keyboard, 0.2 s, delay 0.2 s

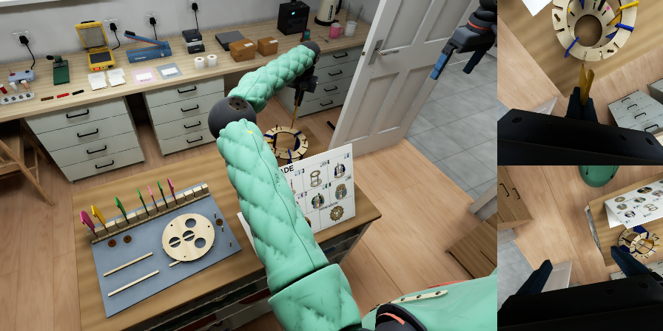R 603 434 746, 0 100 0, -95 0 -31, 110. L 225 717 960, -1 100 -1, -93 0 35, 3. Base. Camera 970, 2 76 65, 100 -3 0

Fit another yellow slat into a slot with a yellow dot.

R> d1 L> f34 s1 x3
